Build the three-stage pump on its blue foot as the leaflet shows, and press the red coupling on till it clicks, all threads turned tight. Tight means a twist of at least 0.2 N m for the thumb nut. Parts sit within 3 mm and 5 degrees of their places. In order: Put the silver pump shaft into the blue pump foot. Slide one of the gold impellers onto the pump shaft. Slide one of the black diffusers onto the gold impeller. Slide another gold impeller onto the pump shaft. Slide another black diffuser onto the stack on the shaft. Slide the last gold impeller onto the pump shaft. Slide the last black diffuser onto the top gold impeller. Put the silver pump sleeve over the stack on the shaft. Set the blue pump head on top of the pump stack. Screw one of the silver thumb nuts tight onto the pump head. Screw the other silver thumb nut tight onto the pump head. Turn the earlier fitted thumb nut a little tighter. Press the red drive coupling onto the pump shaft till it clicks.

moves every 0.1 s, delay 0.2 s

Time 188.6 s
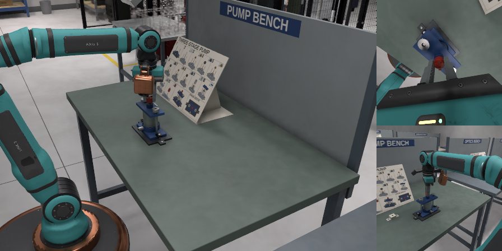C528 R468641560500600500600500499024

hold
hold
R499498500
R499493500
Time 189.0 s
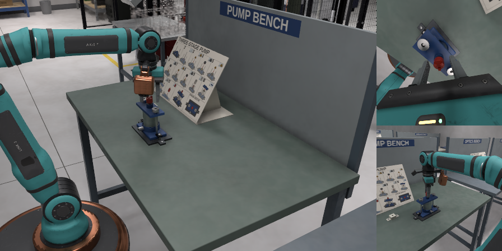C528 R468641560500600500600500499050

R499485500
R499470499
R499457499
R499449499
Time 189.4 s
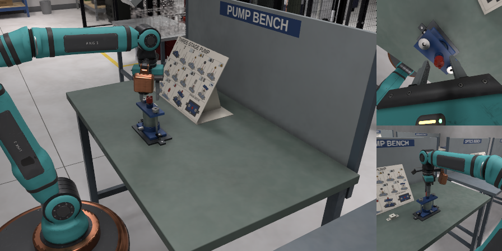C528 R468638560500600500600500499050

R499449500
R499459500
R500471500
R499484499
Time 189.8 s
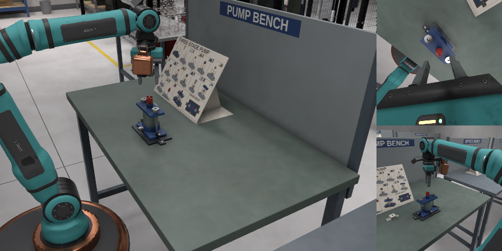C528 R468621560500600500600500499050

R499493499
hold
hold
hold
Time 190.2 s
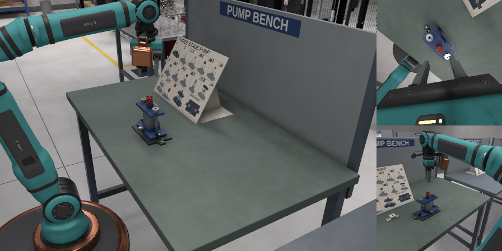C528 R468616560500600500600500499050

hold
hold
hold
hold
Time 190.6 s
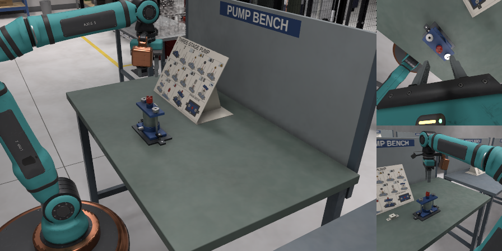C528 R468616560500600500600500499050

hold
hold
hold
hold
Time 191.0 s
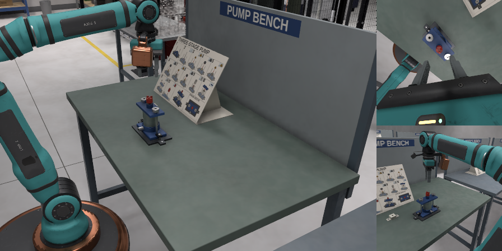C528 R468616560500600500600500499050

done
